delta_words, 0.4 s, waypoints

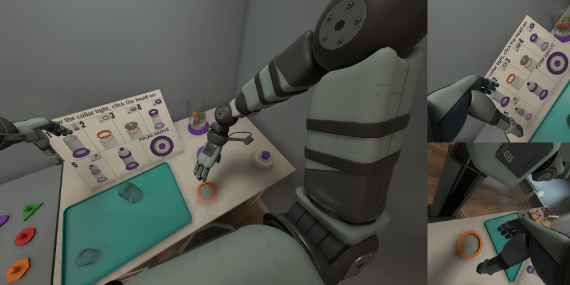R -9 457 214, 0 100 -1, -60 -1 -80, 74, tips 13 -4 104, 18 82 105, 4 82 105, -10 82 102. L -402 313 216, 1 100 0, 34 0 -94, 81, tips 13 10 103, 18 -89 104, 3 -89 105, -11 -90 102. Base. Head -20 54. Camera 612, 0 81 59, 100 0 0

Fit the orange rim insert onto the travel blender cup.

R right 0 open 7t500493499i502506499m502506500r502452457 L tipaway 0 B500500500
